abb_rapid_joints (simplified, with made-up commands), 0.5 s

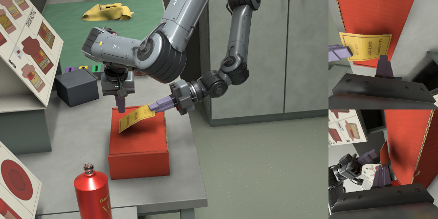R joints -18 3 -68 71 52 18 -75, 253 85 147, 92 33 -20, -21 -2 -98, 0. L joints 28 33 -61 99 -68 -39 43, 351 89 159, 2 -26 -97, 100 8 0, 0. Torso joints 739. Base. Camera 109 1569 954, 7 -88 -48, -100 -4 -7
T_ROB_R: MoveAbsJ [-18.0,3.2,-68.4,71.4,52.3,18.3,-75.1], v10, fine, tool0;
T_ROB_R: g_MoveTo 0.3;
T_ROB_L: MoveAbsJ [28.5,33.5,-61.3,99.0,-67.7,-39.0,43.1], v10, fine, tool0;
T_ROB_L: g_MoveTo 0.0;
Set_torso [738.9];
Set_base [0.0,0.0,0.0];

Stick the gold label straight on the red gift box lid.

T_ROB_R: MoveAbsJ [-17.3,-1.1,-65.5,60.0,51.8,24.5,-70.4], v100, fine, tool0;
T_ROB_R: g_MoveTo 0.0;
T_ROB_L: MoveAbsJ [26.3,32.3,-63.3,93.3,-59.9,-38.8,35.3], v80, fine, tool0;
T_ROB_L: g_MoveTo 0.5;
Set_base [-0.1,0.2,0.0];
